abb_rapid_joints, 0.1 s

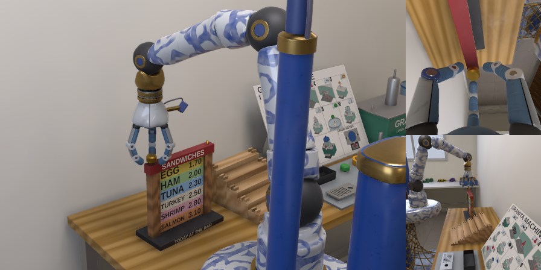R joints 26 18 43 102 -14 65 -123, 482 66 244, 1 -1 -100, -81 59 -1, 43, tips 0 -29 147, 25 15 147, -26 15 147. Torso joints 527. Base. Camera -671 797 865, 73 -56 -38, -61 -79 1
MoveAbsJ [26.3,18.4,43.2,101.8,-14.4,65.0,-122.6], vmax, fine, tool0;
g_MoveTo 42.5;
Set_thumb [0.0,-29.0,146.8];
Set_index [25.0,14.8,146.8];
Set_middle [-25.9,14.7,146.9];
Set_torso [527.4];
Set_base [0.0,0.0,0.0];

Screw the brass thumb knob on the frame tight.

MoveAbsJ [32.0,20.2,50.6,101.8,-17.3,65.6,-148.6], vmax, fine, tool0;
g_MoveTo 23.8;
Set_thumb [0.0,-18.2,146.8];
Set_index [16.3,9.1,146.8];
Set_middle [-16.3,9.6,146.9];
